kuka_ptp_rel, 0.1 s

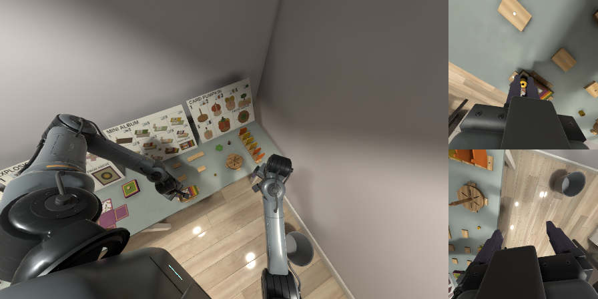R joints 19 -6 -37 89 20 -110 18, 463 5 226, 0 0 -100, 0 -100 0, 94. L joints 35 70 -104 113 -28 -37 -153, 176 343 43, 0 0 -100, 100 6 0, 14. Torso joints 773. Base. Camera 209 38 925, 35 27 -90, 62 -79 0

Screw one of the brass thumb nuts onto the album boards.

L: GRIP(29.1)
